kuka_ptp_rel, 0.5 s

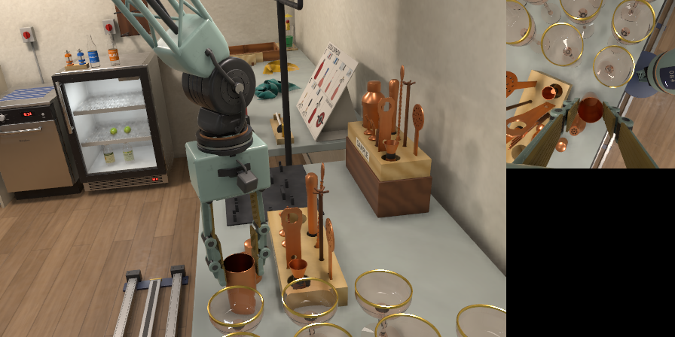R joints 7 18 130 0 33 109, 555 -68 105, 0 0 -100, -89 45 0, 58. Torso joints 32. Camera 123 -583 613, 62 66 -43, 69 -71 -8

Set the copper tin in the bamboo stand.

PTP_REL {A1 -1.47, A2 -2.33, A3 -5.24, A4 0.06, A5 7.40, A6 -2.89}
GRIP(45.4)
